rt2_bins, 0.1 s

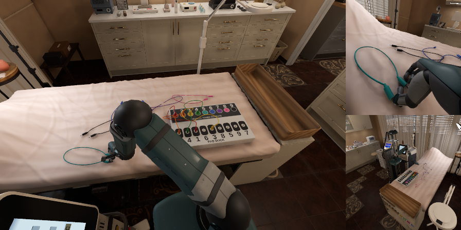R 474 426 -3, -8 49 -87, 99 15 0, 16, tips 18 25 106, 17 69 107, 6 44 74. Base. Head -12 49. Camera 16 157 798, 64 -14 -75, -21 -98 0

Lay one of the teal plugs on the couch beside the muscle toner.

0 128 128 128 128 128 128 224 128 132 128 129 124 128 128 128 128 128 128 128 128 128
